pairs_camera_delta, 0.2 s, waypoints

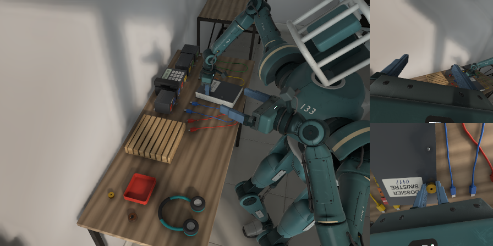R 122 -168 1646, 2 71 71, -30 68 -67, 22. L 139 -59 836, -77 -39 50, 64 -43 64, 110. Base. Camera 1112, -2 -70 -71

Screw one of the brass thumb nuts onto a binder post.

R: position x=+0 y=+2 z=+2 rotation rx=+0.3 ry=+11.6 rz=+11.7 grip=-22 | L: position x=+0 y=+0 z=+0 | base forward=+0 left=+0 turn_left=+0.0
